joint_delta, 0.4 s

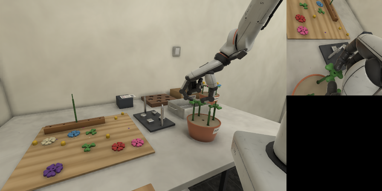R joints 74 1 137 40 53 -128, 287 -317 169, -1 0 -100, 100 0 -1, 15, tips 24 41 155, 25 91 156, 9 64 89, -15 61 79, -31 59 72. Torso joints 582. Base. Camera 290 298 365, 37 -89 -27, -92 -38 -1

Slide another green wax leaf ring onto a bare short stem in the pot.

R498504503508494496485t501507497i501496498m500500501r500500500l501499501 B500500500
